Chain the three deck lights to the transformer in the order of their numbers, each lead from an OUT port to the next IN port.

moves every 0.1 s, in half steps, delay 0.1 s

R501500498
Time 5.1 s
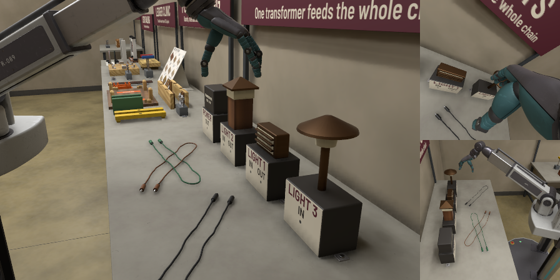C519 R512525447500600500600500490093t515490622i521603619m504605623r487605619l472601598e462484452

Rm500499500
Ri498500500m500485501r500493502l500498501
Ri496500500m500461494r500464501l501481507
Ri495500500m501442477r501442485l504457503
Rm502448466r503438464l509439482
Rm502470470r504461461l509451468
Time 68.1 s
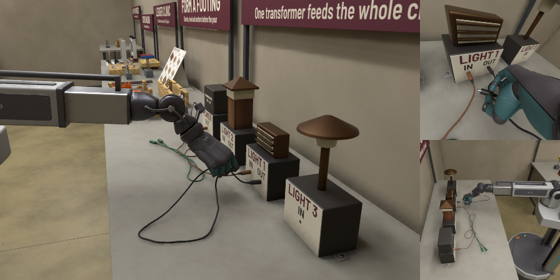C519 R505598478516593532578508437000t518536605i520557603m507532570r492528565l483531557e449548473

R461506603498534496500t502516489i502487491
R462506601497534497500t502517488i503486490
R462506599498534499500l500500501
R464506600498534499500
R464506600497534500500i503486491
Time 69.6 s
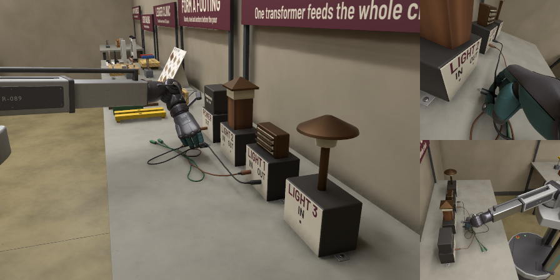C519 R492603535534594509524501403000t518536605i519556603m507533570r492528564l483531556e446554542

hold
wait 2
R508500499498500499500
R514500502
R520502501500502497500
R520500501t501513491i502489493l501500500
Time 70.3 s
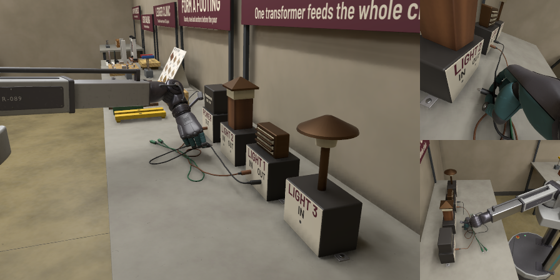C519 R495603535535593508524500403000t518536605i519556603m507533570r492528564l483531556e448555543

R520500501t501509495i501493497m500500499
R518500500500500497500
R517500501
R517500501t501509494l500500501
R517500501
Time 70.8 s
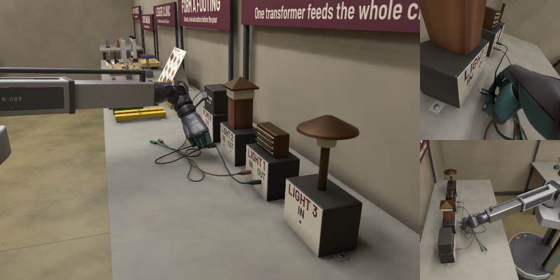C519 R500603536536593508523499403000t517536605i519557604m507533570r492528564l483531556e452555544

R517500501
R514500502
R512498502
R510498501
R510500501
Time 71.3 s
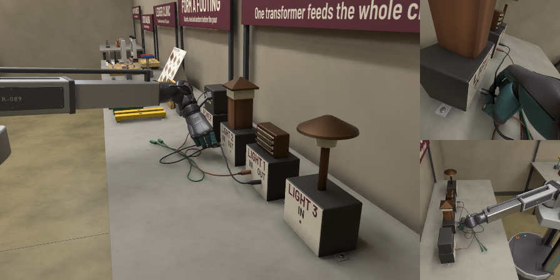C519 R503603537536593508523499403000t518536605i519557604m507533570r492528564l483531556e455555545

R510500501
R509500502
R509500502t502510494i502492495
R509500502t502512493i502490494
R509502502t502513492i502489493
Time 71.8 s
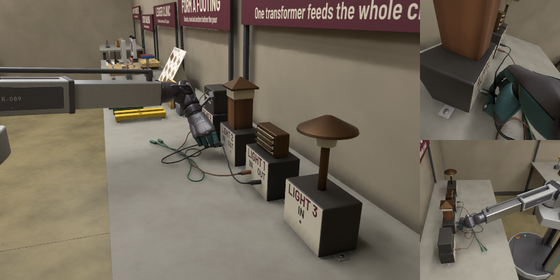C519 R504603537537593508523499403000t516536605i520556603m507533570r492528564l483531556e456556546

R509502502t503515491i502488492
Rt503516489i501487491
Rt504517488i502486490
hold
hold
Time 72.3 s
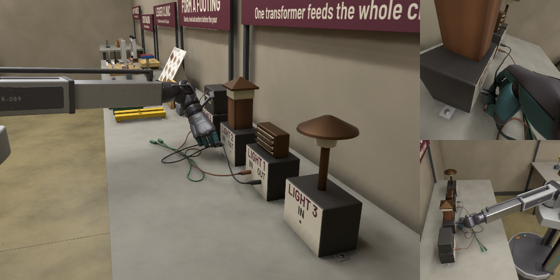C519 R505603538537593508523499403000t515537605i520556603m507532570r492528564l483531556e457556546

Rt505522483i504481485m500500501
R509502502t505524482i504480484
R510502503
R512502505
R513500506
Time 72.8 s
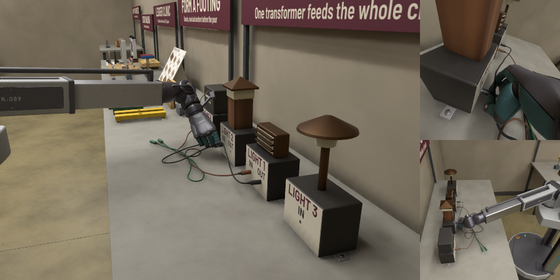C519 R505603538537593508523499403000t515537605i520556603m507532570r492528564l483531556e457556546

R516502506
R518502507
R518504507
hold
R510504506
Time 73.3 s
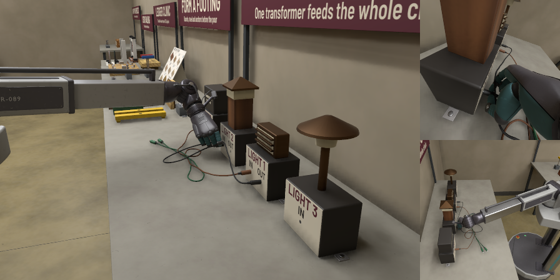C519 R507603538537593508523499403000t513538604i520556603m507532570r492528564l483531556e459556547

hold
R506502502
R503502500
R497500497
R495500496
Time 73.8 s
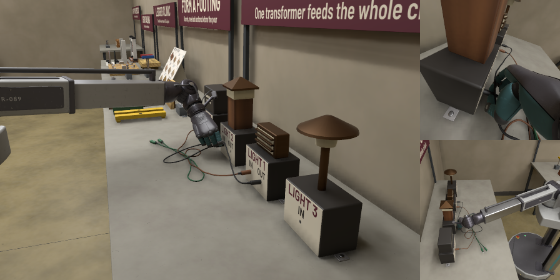C519 R507603538537593508523499403000t514538604i520556603m507532570r492528564l483531556e458556546

hold
R497500497
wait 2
R506502502
R510502506
R514502509
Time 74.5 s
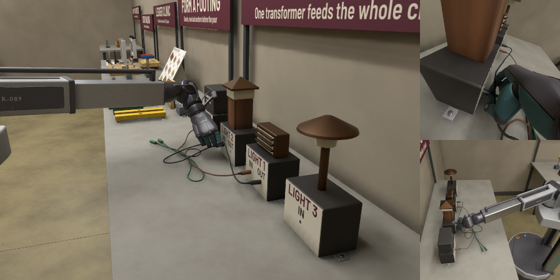C519 R507603538536593508523499403000t514538604i520556603m507532570r492528564l483531556e459556546

R515504507
R515504507
R515504507
R513504506
R510504503
R507502501
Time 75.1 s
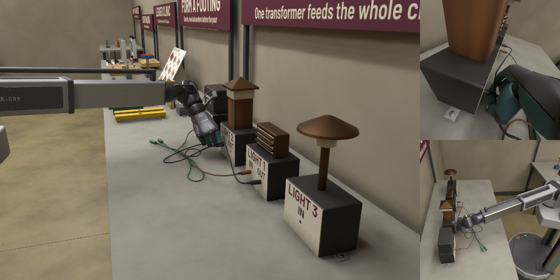C519 R507603539537593508523499403000t513538604i519557603m507532570r492528564l483531556e459556547

R504502498
R503502497
R503500497
hold
hold
hold
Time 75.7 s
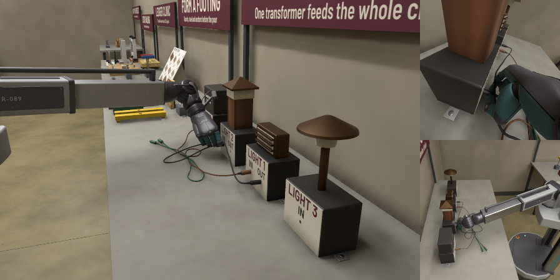C519 R507603538537593508523499403000t514538604i520556603m507532570r492528564l483531556e459556547

Rt506521484i504482485m500500501r500501500l500500502
Rt505510492i502492494m500501507r500500503l500501504
Rt504498499i499505500m500502512r499502510l500501511
Rt503492501i497510502m500502509r499501508l500500508
Rt502490502i494511503m499503509l500500506
Rt501490502i496508502m499502506r500501503
Rt500497499i499502501m500501503r500501503l500501502
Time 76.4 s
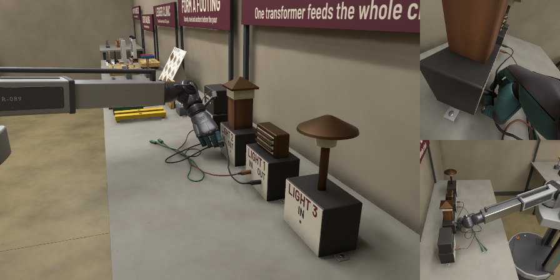C519 R507603538537593508523499403003t517531605i519565604m507535582r492530573l482531565e459556546

Rm500501502r500501503l500501502
Rt500502499i500499500r500501503l500501502
Rl500500504
R495500496t500501500l500500503
R487500494
R482500493
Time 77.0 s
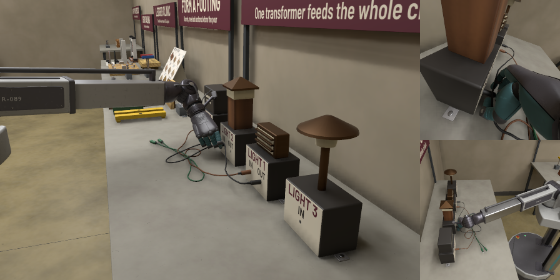C519 R506603538537593508523499403008t518529604i518567605m506536586r492531578l482532570e459556546

R478498492
R476498491
R476498491
R474498491
R466494490
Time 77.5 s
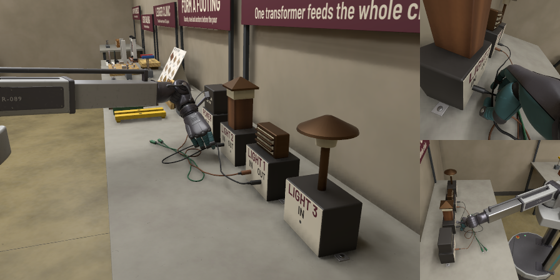C519 R500603536537593508523499403008t518529604i518567605m506536586r492531578l482532570e453555544

R461482488
R461464491
R464456496
R473458498
R481468497
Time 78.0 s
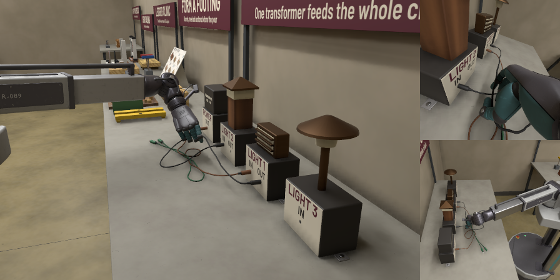C519 R490594535537593508523499403008t518529604i518567605m506536586r492531578l482532570e442548542

R488478498
R494488498
R498494499
hold
hold
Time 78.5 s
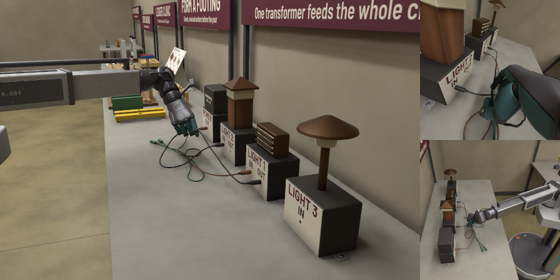C519 R488591535537593508523499403008t518529604i518567605m506536586r492531578l482532570e440545542

hold
R500500497500504500500t500496500i500503500
R497502495500508503500t499493501i499507500
R495502493499514504500t499490502i499510500
R494502492501518506500t498489503i498511502
R489504491499524507500
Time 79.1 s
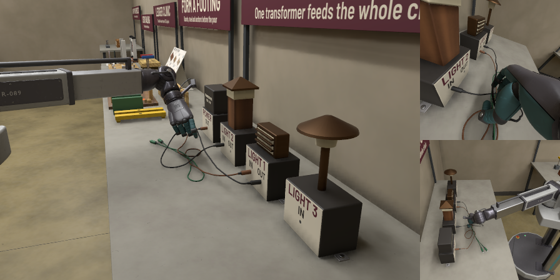C519 R487592534535593505516499401020t517521606i517575605m506536586r492531578l482532570e441545543

R486506488499528510500t499495501i499504502
R483506489501532511500
R483506486501532511500
R485506487501530511500
R486504488501528511500
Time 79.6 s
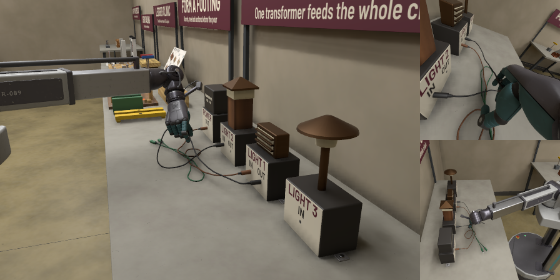C519 R482593531527596497489500401029t516514607i516581608m506536586r492531578l482532570e447545546

R489504491501522508500
R494504492501518506500
R495502493501512506500
R497500495502508504500
hold
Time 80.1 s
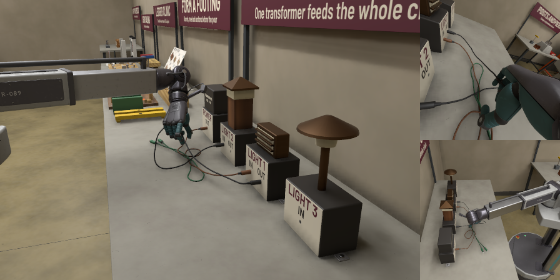C519 R479594529520598494472499404029t516514607i516581608m506536586r492531578l482532570e453545546

hold
R501500498
hold
Ri500501500
Rt500498503i500504504m500502505r500500501
Rt501492509i501511510m499512519r499503513l500501505
Rt501484513i503518511m498532533r497521534l497509522
Rt500480511i504515507m498560530r495555541l491538534
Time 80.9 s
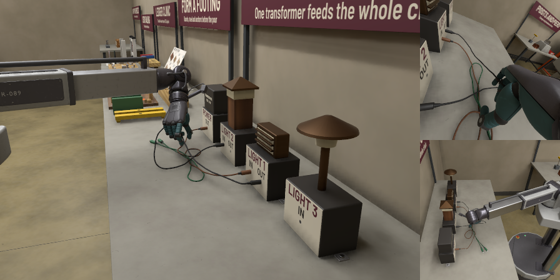C519 R479594529520598494471500404036t516512611i515585612m506539593r491532582l482532571e453545546

Rt499484506i502511502m500551519r496569527l492558526
Ri502504500m499536504r499553508l493559507
Rt500496500i502503499m500516499r501524498l496532496
Rt499498500i502501500r501508497l499515494
Rt499499500l499506497
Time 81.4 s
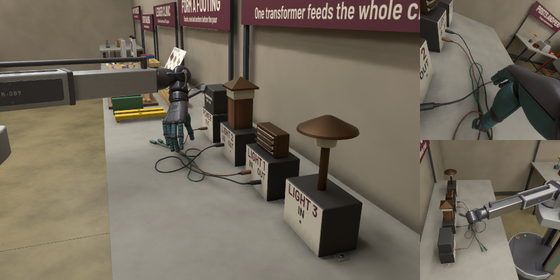C519 R479594529520598494471500404093t516491622i520603619m504601623r487602621l472596601e453545546

hold
hold
Ri499500500m500495501r500499501
Ri497500500m499476499r500482503l500494503
Ri496500500m500448485r500453496l502472507
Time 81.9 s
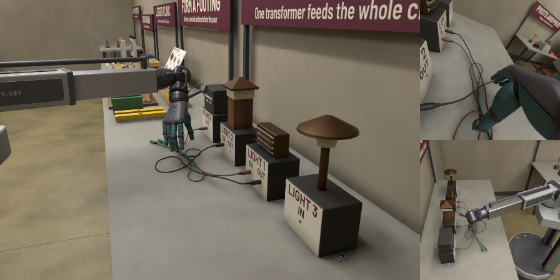C519 R479594529520598494471500404093t515490622i520604619m504602623r488604620l471601599e453545546

Ri496500500m502443470r503434471l507445495
Rm503460471r503449462l510441473
Rm502481477r503472463
Rm501493489r501493485l505484475
Rm500496493l502496489
